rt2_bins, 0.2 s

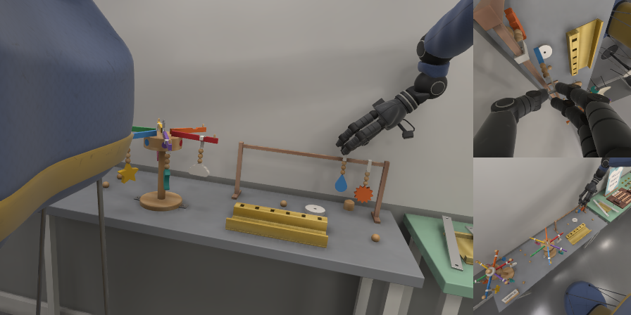R 802 -488 208, -6 69 -72, -89 28 34, 6, tips 0 -17 176, 15 14 178, -15 8 177. Base. Camera -210 -390 404, 94 20 -26, 23 -97 9

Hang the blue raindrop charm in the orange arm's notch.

0 120 146 142 128 128 102 255 128 128 128 128 128 128 128 128 128 128 128 128
